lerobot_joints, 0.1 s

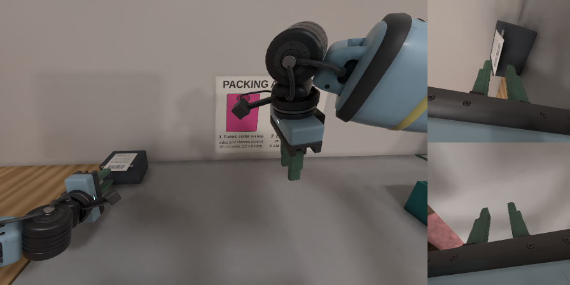R joints 149 25 -88 85 -84 107 -31, 575 -150 194, 17 -17 -97, 99 2 17, 30. L joints 130 56 -109 109 -6 -55 15, 705 304 80, 99 4 -13, -13 0 -99, 24. Torso joints 256. Base. Head 0 24. Camera 251 0 391, 91 0 -41, 0 -100 0
{"right_j1.pos": 149.0, "right_j2.pos": 24.8, "right_j3.pos": -87.9, "right_j4.pos": 84.7, "right_j5.pos": -83.9, "right_j6.pos": 107.4, "right_j7.pos": -31.5, "right_grip.pos": 27, "left_j1.pos": 129.5, "left_j2.pos": 56.2, "left_j3.pos": -109.3, "left_j4.pos": 108.9, "left_j5.pos": -6.0, "left_j6.pos": -54.5, "left_j7.pos": 14.6, "left_grip.pos": 22, "t1.pos": 256.4, "forward.pos": 0.0, "left.pos": 0.0, "turn_left.pos": 0.0, "pan.pos": 0.0, "tilt.pos": 24.0}

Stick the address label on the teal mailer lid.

{"right_j1.pos": 148.9, "right_j2.pos": 24.8, "right_j3.pos": -87.9, "right_j4.pos": 84.7, "right_j5.pos": -83.9, "right_j6.pos": 107.3, "right_j7.pos": -31.4, "right_grip.pos": 27, "left_j1.pos": 127.2, "left_j2.pos": 55.3, "left_j3.pos": -108.4, "left_j4.pos": 107.2, "left_j5.pos": -9.3, "left_j6.pos": -55.0, "left_j7.pos": 16.6, "left_grip.pos": 19, "t1.pos": 257.8, "forward.pos": -0.2, "left.pos": -0.1, "turn_left.pos": 0.0, "pan.pos": 0.0, "tilt.pos": 24.0}
